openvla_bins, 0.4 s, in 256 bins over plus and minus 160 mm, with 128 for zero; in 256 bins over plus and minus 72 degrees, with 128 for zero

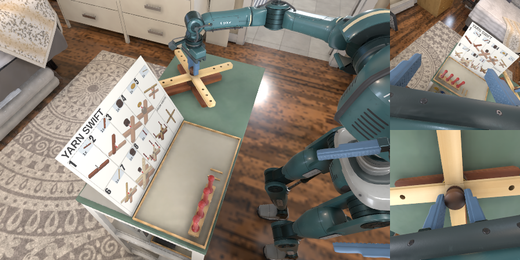R -7 -255 1044, -2 60 80, -52 -69 51, 33. L 187 90 331, -87 18 46, 4 -91 42, 110. Base. Camera 777, 2 -60 -80

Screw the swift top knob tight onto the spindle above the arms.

128 128 127 128 171 185 1 128 128 128 128 128 128 255 128 128 128
